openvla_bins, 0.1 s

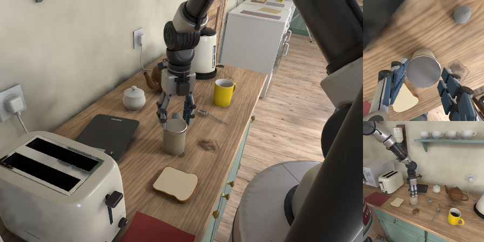R -19 -8 833, -7 82 57, 93 -15 34, 69. Camera 587, 7 -82 -57

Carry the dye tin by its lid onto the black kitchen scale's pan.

128 128 128 128 128 128 180
